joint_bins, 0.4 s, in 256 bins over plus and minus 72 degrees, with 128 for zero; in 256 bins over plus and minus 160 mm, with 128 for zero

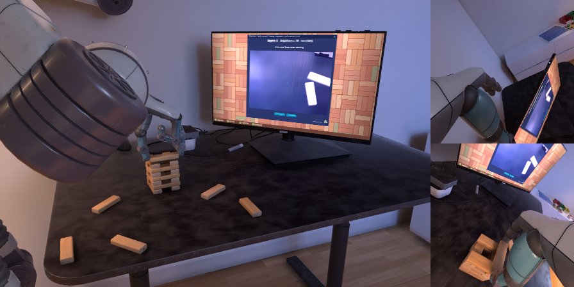R joints 37 47 -71 130 7 -88 81, 448 -114 112, -1 -1 -100, 99 -13 -1, 45, tips 21 15 153, 22 106 155, 9 56 78. L joints 81 13 -38 83 32 -106 36, 815 33 600, 0 0 -100, -100 0 0, 119, tips 21 14 152, 30 -130 154, 6 -130 154. Torso joints 567. Camera 141 -918 424, 47 82 -32, 86 -50 -1

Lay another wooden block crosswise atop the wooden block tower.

128 127 128 127 127 129 128 64 128 128 128 128 128 128 128 128 128 128 128 128 128 128 128 128 255 128 128 128 128 128 128 128 128 128 128
